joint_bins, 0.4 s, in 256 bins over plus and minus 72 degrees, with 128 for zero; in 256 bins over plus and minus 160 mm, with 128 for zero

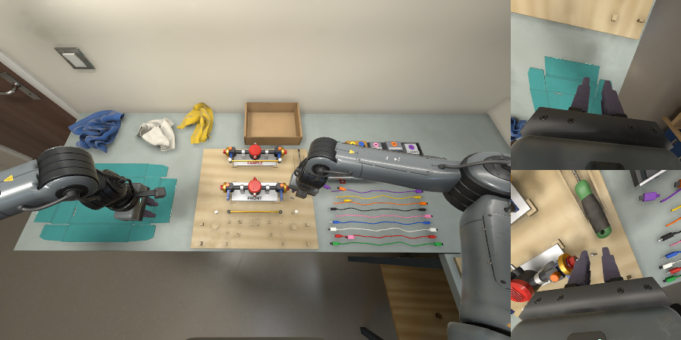R joints 82 35 -105 106 -72 -18 -2, 443 -167 76, 10 -3 -99, -32 -95 -1, 25. L joints 110 68 -123 129 -74 -4 -122, 348 331 172, 0 0 -100, -100 1 0, 25. Torso joints 679. Base. Head 0 66. Camera 219 0 769, 41 0 -91, 0 -100 0

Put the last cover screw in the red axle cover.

129 126 127 124 128 138 175 68 128 128 128 128 128 128 128 68 129 128 128 128 128 128
